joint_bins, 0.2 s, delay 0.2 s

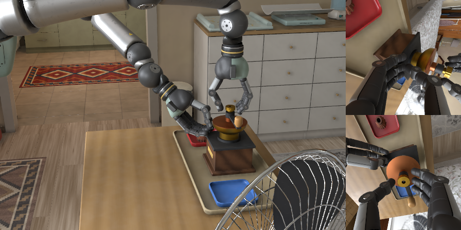R joints 105 31 -119 60 -78 21 147, 667 -339 191, 0 0 -100, 87 -48 0, 36, tips 0 -28 145, 23 25 146, 0 26 147, -23 26 147. L joints 83 -5 -116 72 -14 -20 -73, 630 -274 103, 49 -63 -61, 37 -48 79, 0, tips 0 13 142, 23 -3 146, 0 0 144, -23 -3 146. Torso joints 826. Base. Camera -12 -1372 663, 40 83 -38, 90 -44 -1

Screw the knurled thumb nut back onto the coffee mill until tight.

134 126 114 133 138 136 51 74 128 128 128 128 128 128 128 128 128 128 128 128 128 128 128 128 128 128 128 5 128 128 128 128 128 128 128 128 128 128 128 128 128 128 128 128
